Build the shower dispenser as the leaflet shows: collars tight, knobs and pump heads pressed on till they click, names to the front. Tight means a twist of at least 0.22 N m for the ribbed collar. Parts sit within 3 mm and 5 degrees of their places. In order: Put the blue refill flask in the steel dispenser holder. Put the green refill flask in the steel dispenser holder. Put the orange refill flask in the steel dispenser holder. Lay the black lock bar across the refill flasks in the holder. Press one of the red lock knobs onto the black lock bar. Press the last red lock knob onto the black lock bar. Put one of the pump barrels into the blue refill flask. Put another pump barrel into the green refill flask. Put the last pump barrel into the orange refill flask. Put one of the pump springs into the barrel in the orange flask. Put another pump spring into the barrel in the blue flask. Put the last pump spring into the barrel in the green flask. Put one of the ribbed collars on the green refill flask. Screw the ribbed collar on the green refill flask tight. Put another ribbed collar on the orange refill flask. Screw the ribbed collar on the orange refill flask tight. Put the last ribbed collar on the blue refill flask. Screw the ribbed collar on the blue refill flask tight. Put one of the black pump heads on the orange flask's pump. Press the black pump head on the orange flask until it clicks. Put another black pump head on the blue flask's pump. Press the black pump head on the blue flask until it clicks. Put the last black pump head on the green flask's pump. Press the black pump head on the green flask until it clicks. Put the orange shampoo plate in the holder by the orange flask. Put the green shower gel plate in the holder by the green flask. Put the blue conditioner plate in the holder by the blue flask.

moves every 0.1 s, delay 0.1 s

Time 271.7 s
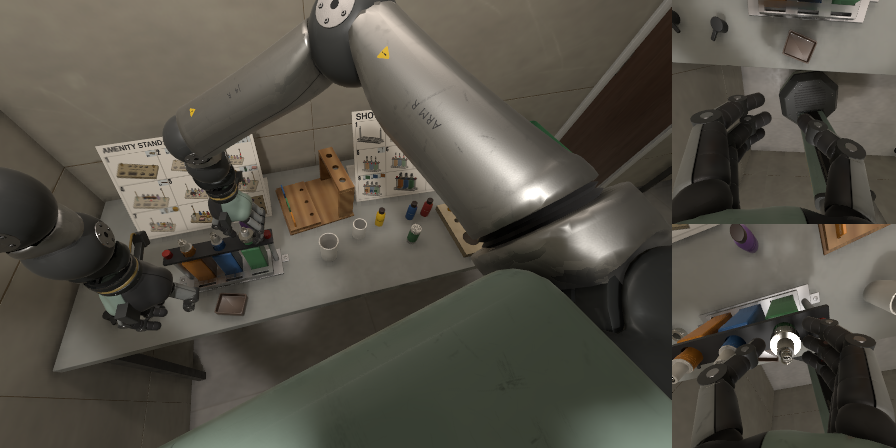C554 R443639344500600500596500528043t500469645i523529647m500530647r477529646e508528333 L428621289500600500597500522030t500525645i523470647m500478647r477470646e375519248 E474555

R501499499499445501500e499500499
R502500499500444501500e498501499
R502501499500445501500
R502502500500449500500
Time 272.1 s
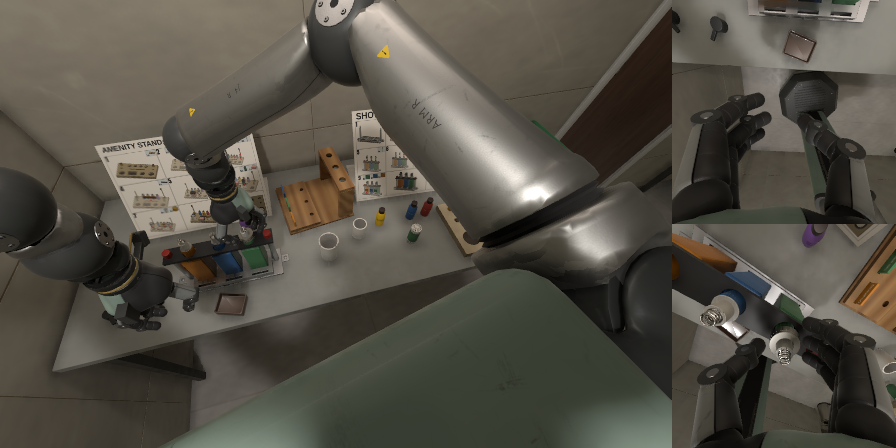C554 R443639343500600500544500590043t500469645i523529647m500530647r477529646e507526333 L428621289500600500597500522030t500525645i523470647m500478647r477470646e375519248 E474555

R502502500500468500500
R502500499
hold
R502499500500500500500
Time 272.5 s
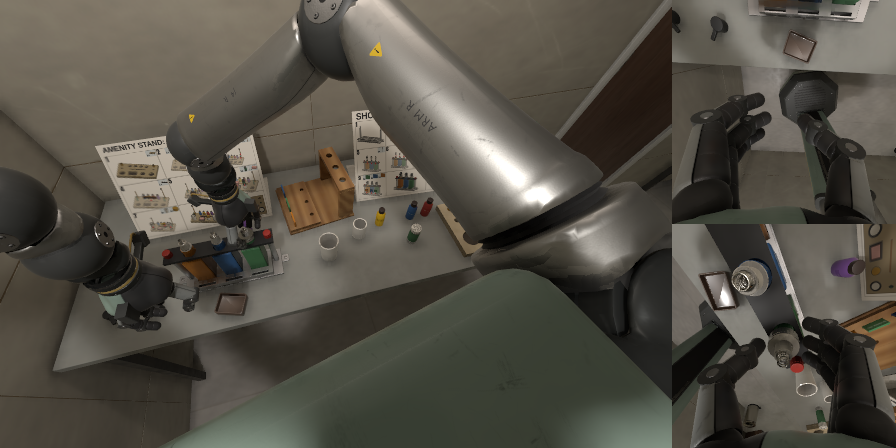C554 R443640344500600500506500600043t500469645i523529647m500530647r477529646e506524331 L428621289500600500597500522030t500525645i523470647m500478647r477470646e375519248 E474555

hold
hold
Rt500502500i500498500m500498500r500499501
Rt500506500i500495500m500494500r500496501
Ri500495500
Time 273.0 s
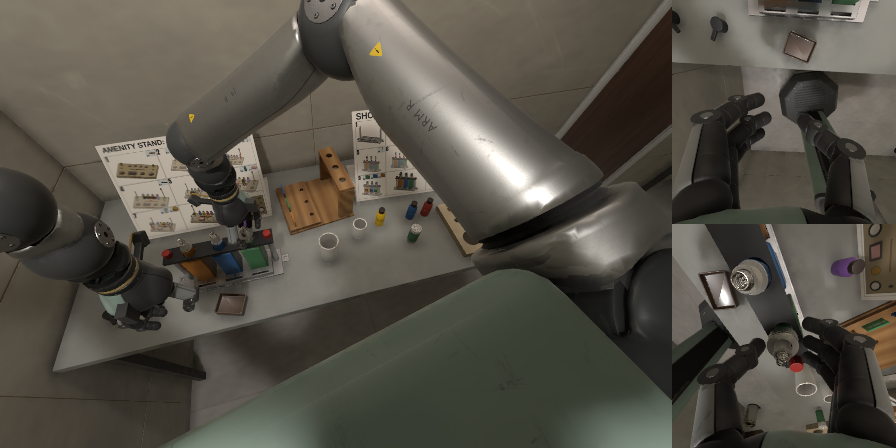C554 R443640344500600500506500600042t500469645i523528647m500529647r477529647e506524331 L428621289500600500597500522030t500525645i523470647m500478647r477470646e375519248 E474555

Rt500506500i500495500m500494500r500494500
Rt500506500i500495500m500494500r500494500
Rt500500499i500495500m500499500r500494500
Ri500495500r500494500
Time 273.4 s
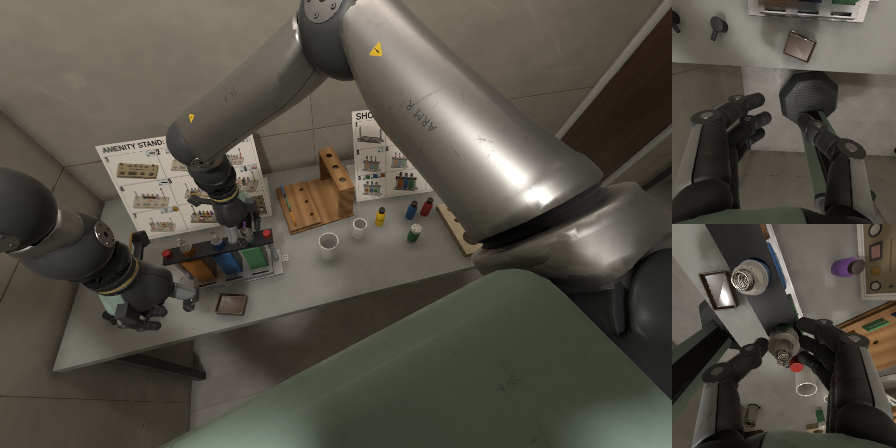C554 R443640344500600500506500600033t500474646i523522647m500524647r477522647e506524331 L428621289500600500597500522030t500525645i523470647m500478647r477470646e375519248 E474555

Ri500495500r500494500
Ri500495500r500494500
Ri500495500r500494500
Rt500500501i500495499r500494499
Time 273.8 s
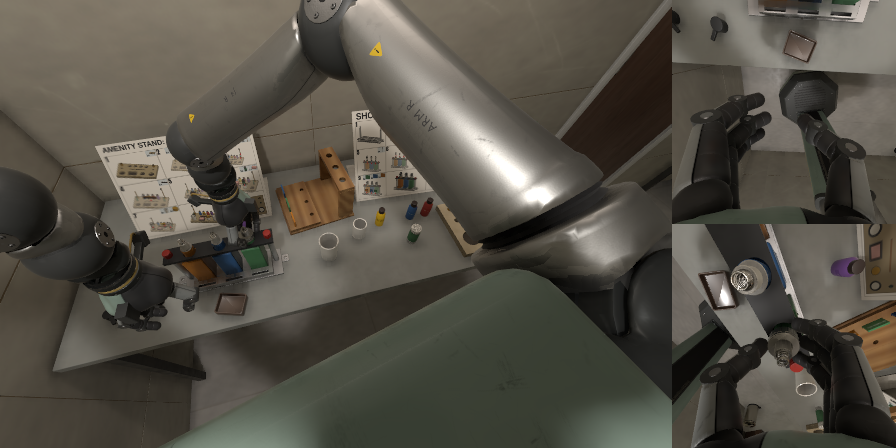C554 R443640344500600500506500600034t500473645i523516647m500525647r477515647e506524331 L428621289500600500597500522030t500525645i523470647m500478647r477470646e375519248 E474555

Ri500495499r500494499
Ri500495500r500494500
Rr500495500
Rt500500499i500496500r500495500
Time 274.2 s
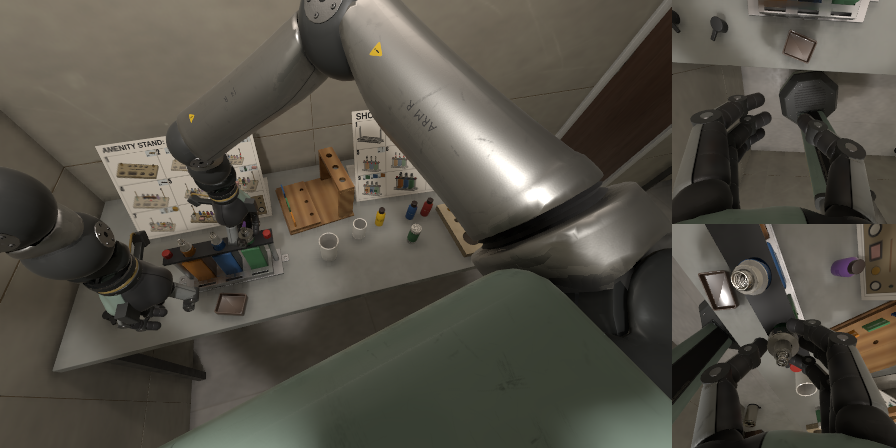C554 R443640344500600500506500600035t500472646i523511646m500524647r477509647e506524331 L428621289500600500597500522030t500525645i523470647m500478647r477470646e375519248 E474555

Ri500495500
Ri500495500
Rt500506499i500499499m500497499r500497499
Rt500515496i500496498m500492498r500493497
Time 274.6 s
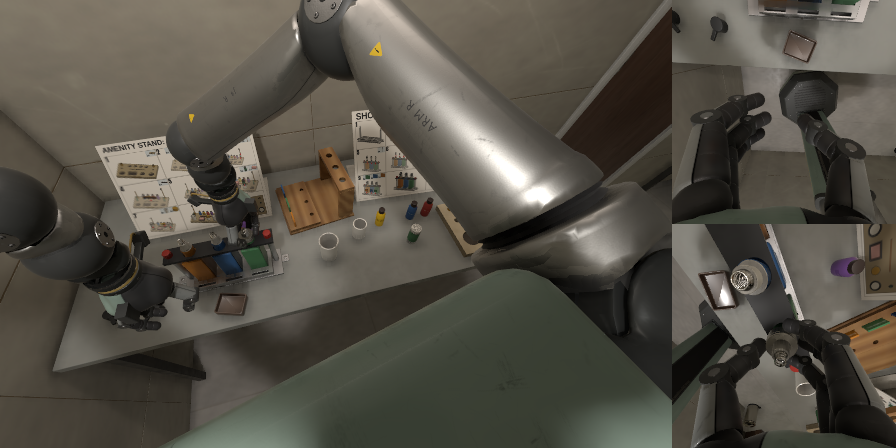C554 R443640344500600500506500600035t500471645i523507647m500524647r477506647e506524331 L428621289500600500597500522030t500525645i523470647m500478647r477470646e375519248 E474555

Rt500520494i500494496m500490497r500491496
Rt500517494i500493496
Rt500517495i500492497r500490496
Ri500492497m500490497
Rt500516495
hold
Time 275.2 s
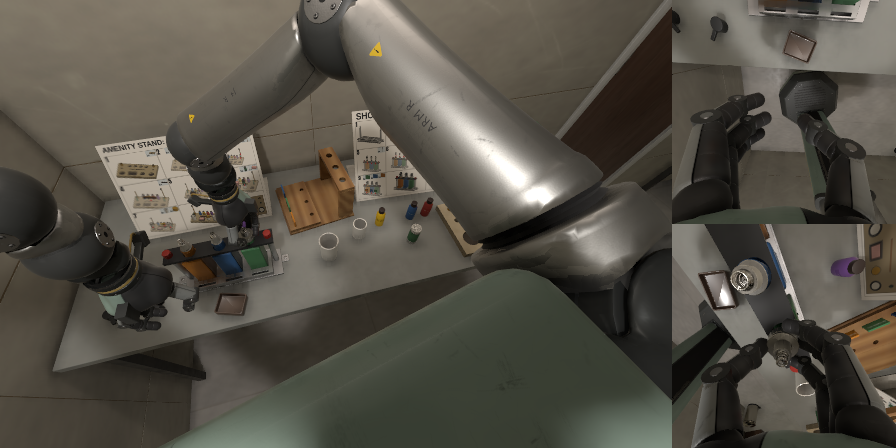C554 R443640344500600500506500600031t500474645i523507646m500522646r477505647e506524331 L428621289500600500597500522030t500525645i523470647m500478647r477470646e375519248 E474555

hold
R501499499500504501500
R501499499500523500500
R501499499500543500500
R501499499500553500500
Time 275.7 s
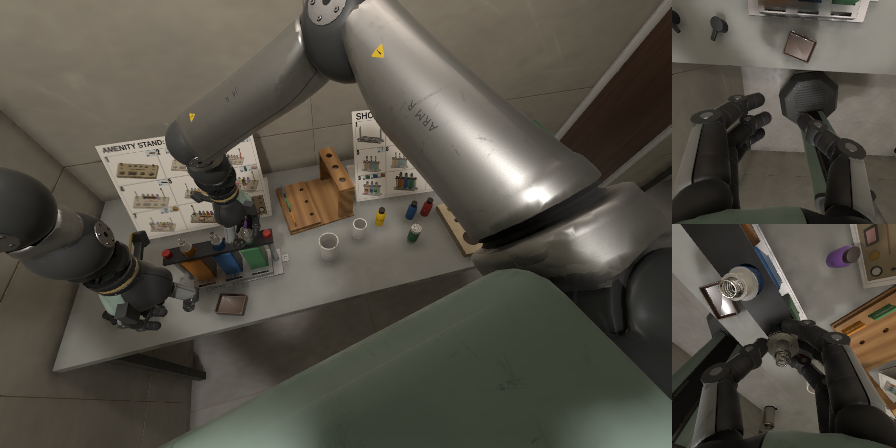C554 R443640344500600500539500592031t500474645i523507646m500522646r477505647e507527333 L428621289500600500597500522030t500525645i523470647m500478647r477470646e375519248 E474555

R501499500501554500500t500519494i500492496m500489497r500490495
R501500500501555500500t500521492i500490495m500488496r500488494
R501500499500555500500t500523491i500489495m500487496r500487494
R501499499500555500500r500488494
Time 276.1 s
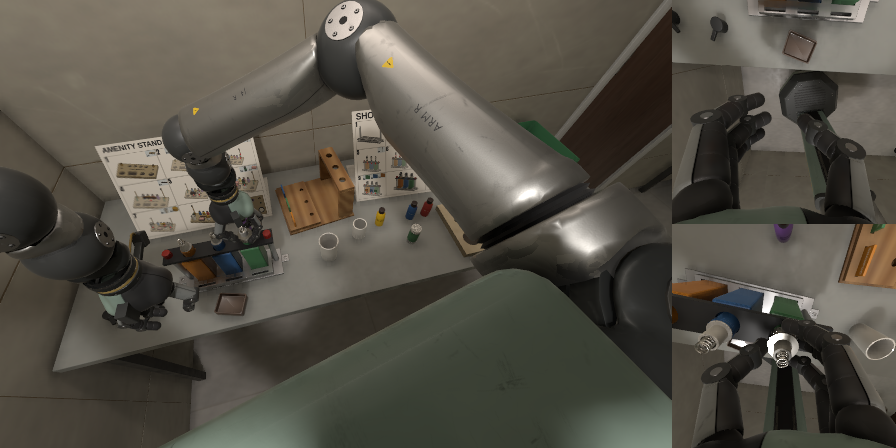C554 R443640344500600500590500543030t500474645i523507646m500522646r477505647e509532336 L428621289500600500597500522030t500525645i523470647m500478647r477470646e375519248 E474555

R501499500501555500500
R501499500501555500500
R501499500500555500500
R501499500500555500500e499507500
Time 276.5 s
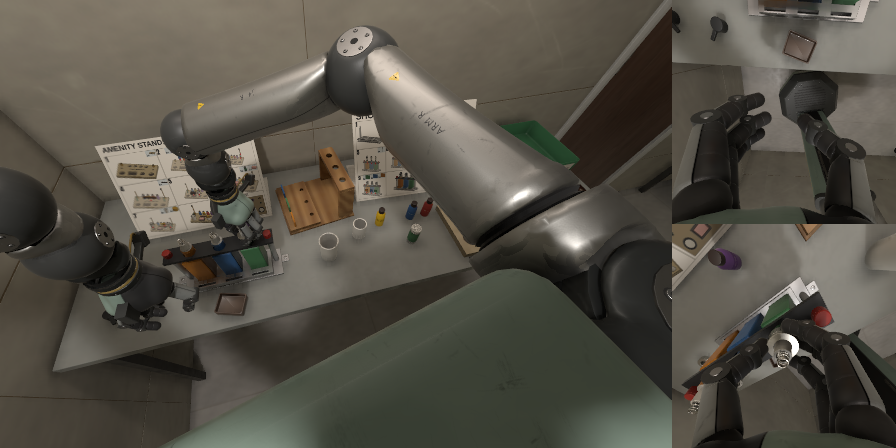C554 R443640344500600500588500453030t500474645i523506646m500522646r477505646e512541339 L428621289500600500597500522030t500525645i523470647m500478647r477470646e375519248 E474555

R501499500501554500500e498501499
R502499500501554500500e498500499
R502499500500555500500e500501500
R502499500500555500500e500502500
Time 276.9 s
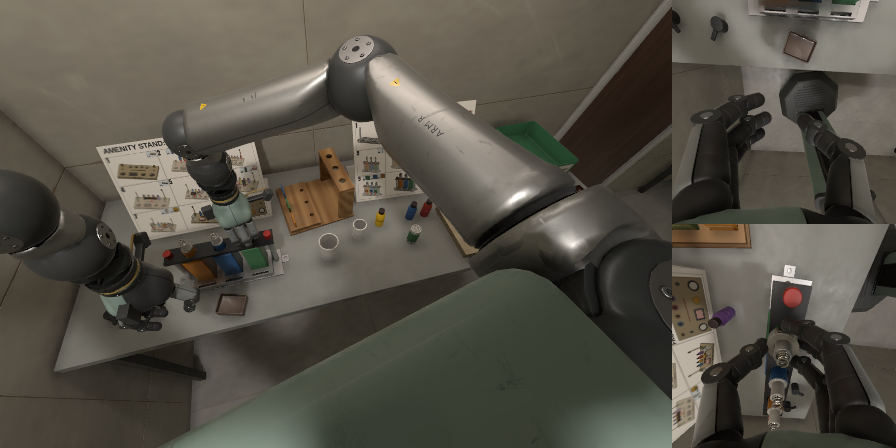C554 R443641344500600500526500403030t500474645i523506646m500522646r477505646e512542339 L428622289500600500597500522030t500525645i523470647m500478647r477470646e375519248 E474555

R502499499500552500500e499499499
R502499500501533500500t500520493i500492497r500489495
Rt500522492i500491496m500485495
R502498499500502500500m500483495r500493497
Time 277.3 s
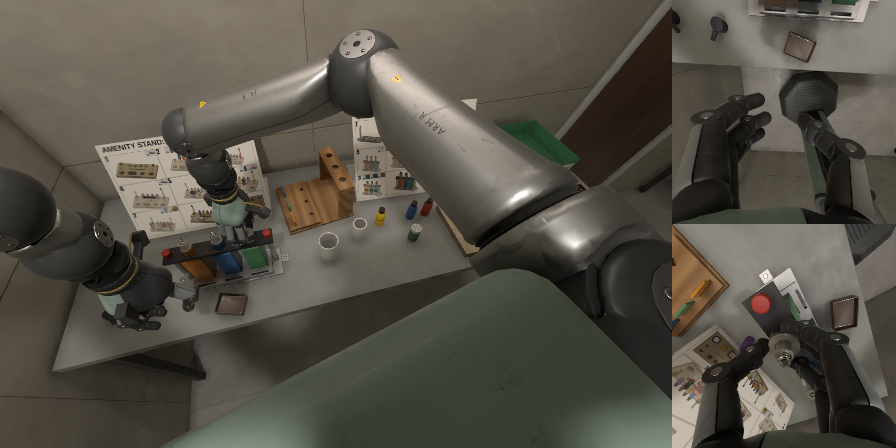C554 R443640344500600500477500403030t500476644i523505646m500524647r477502645e512541339 L428621289500600500597500522030t500525645i523470647m500478647r477470646e375518248 E474555

Rt500521492
hold
Rt500516495i500493497m500487496r500495498
Rt500505498i500498499m500495499r500498499
Rt500499500i500501500m500501500r500501500
hold
R501499499i500501500m500501500r500501500
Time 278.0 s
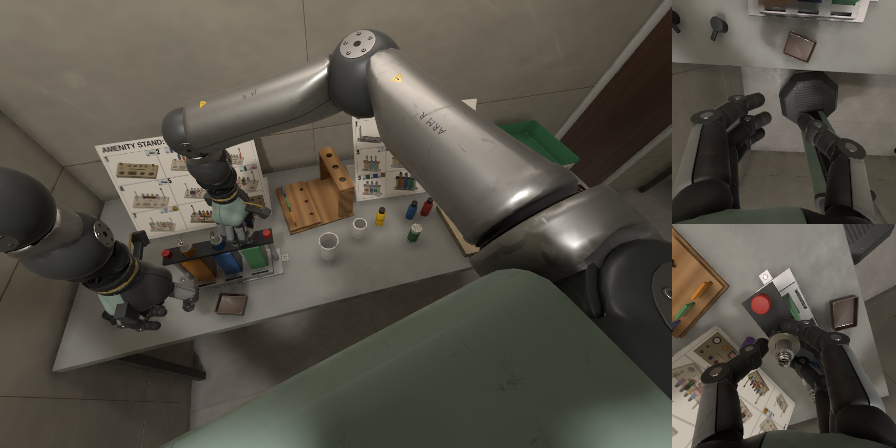C554 R443640344500600500477500403034t500474644i523507646m500525647r477503646e512541339 L428621288500600500597500522030t500525645i523470647m500478647r477470646e375518248 E474555

Rt500499500i500501500r500501500
Rt500497500i500503500m500502500r500503500
Rt500492500i500511500m500506500r500510500
Rt500489500i500515499m500511499r500515499
Rt500492500i500523499m500511499r500522499
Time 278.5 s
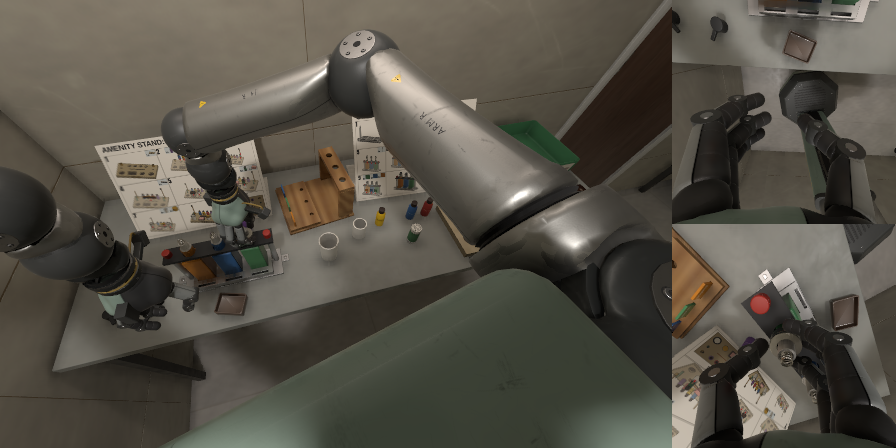C554 R443640344500600500477500403043t500470644i523512646m500531647r477509645e512541339 L428621288500600500597500522030t500525645i523470647m500478647r477470646e375518248 E474555

Rt500496500i500522499m500507499r500527499
Rt500499500i500519500m500500501r500523500
Rt500501500i500504501m500496500r500507501
Rt500502501i500497502m500495501r500498502
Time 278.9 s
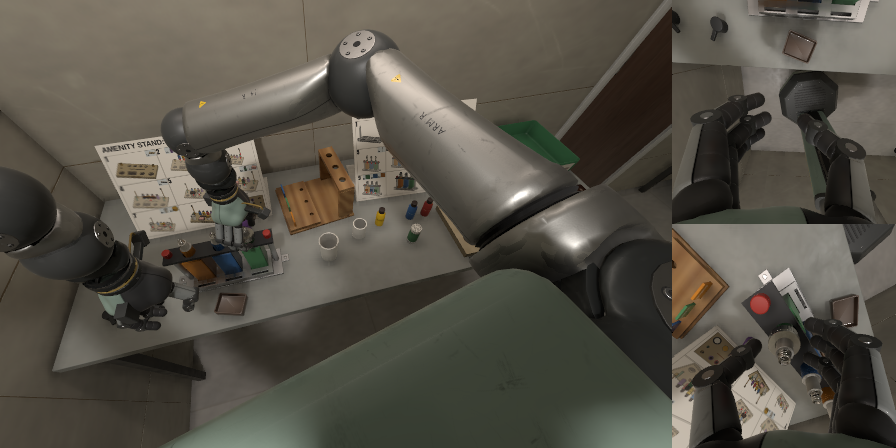C554 R443640344500600500477500403056t500464644i523536645m500538647r477535645e512541339 L428621289500600500597500522030t500525645i523470647m500478647r477470646e375518248 E474555

Rt500503501m500495500r500494502
Rt500503500i500496501m500496500
Rm500497500
Rm500497500
